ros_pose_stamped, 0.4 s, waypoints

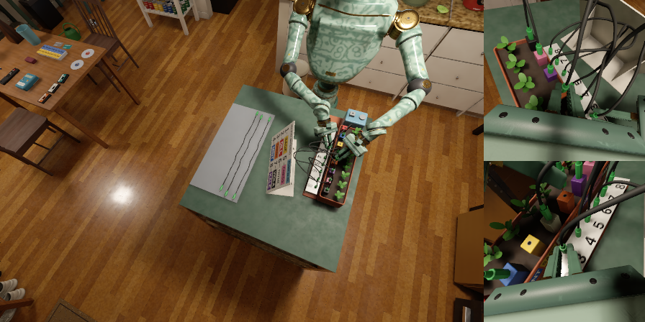R 567 117 963, 53 48 -70, 66 -75 -1, 12. L 654 175 1026, 54 -46 -71, -65 -76 0, 12. Base. Camera 1268 0 2093, -36 -24 -90, -39 92 -9
right_pose: {position: {x: 0.5670, y: 0.1169, z: 0.9629}, orientation: {x: -0.863, y: -0.322, z: -0.361, w: 0.143}}
right_gripper: {position: 0.0122}
left_pose: {position: {x: 0.6540, y: 0.1748, z: 1.0265}, orientation: {x: 0.868, y: -0.320, z: 0.357, w: 0.131}}
left_gripper: {position: 0.0118}
base: {forward: 0.0000, left: 0.0000, turn_left: 0.000}

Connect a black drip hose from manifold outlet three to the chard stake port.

right_pose: {position: {x: 0.5673, y: 0.1169, z: 0.9632}, orientation: {x: -0.863, y: -0.322, z: -0.361, w: 0.143}}
right_gripper: {position: 0.0005}
left_pose: {position: {x: 0.6551, y: 0.1738, z: 1.0251}, orientation: {x: 0.868, y: -0.320, z: 0.357, w: 0.131}}
left_gripper: {position: 0.0000}
base: {forward: 0.0000, left: 0.0001, turn_left: 0.000}
